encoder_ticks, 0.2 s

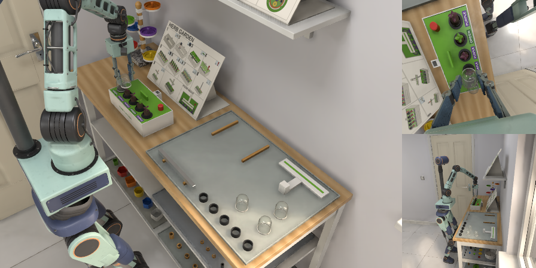R joints -51 27 -11 100 6 54 128, 390 336 169, 0 0 -100, -100 1 0, 43. Torso joints 409. Base. Camera -151 -935 1058, 44 60 -67, 80 -60 0
1463,2355,1923,3184,2119,2662,3508,43,409,0,0,2048

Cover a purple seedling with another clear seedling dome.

1465,2368,1925,3194,2123,2638,3503,42,409,0,0,2048
